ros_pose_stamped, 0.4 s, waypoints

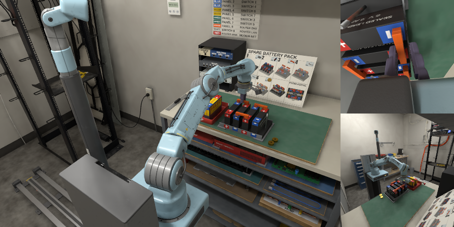R 763 12 130, 0 0 -100, 100 0 0, 21. Base. Camera -372 -425 836, 64 55 -54, 60 -79 -9
pose: {position: {x: 0.7626, y: 0.0121, z: 0.1303}, orientation: {x: 0.707, y: 0.707, z: -0.001, w: 0.001}}
gripper: {position: 0.0207}
base: {forward: 0.0000, left: 0.0000, turn_left: 0.000}

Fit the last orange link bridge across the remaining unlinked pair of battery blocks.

pose: {position: {x: 0.7605, y: 0.0121, z: 0.1565}, orientation: {x: 0.717, y: 0.698, z: -0.002, w: 0.001}}
base: {forward: 0.0000, left: -0.0001, turn_left: 0.000}
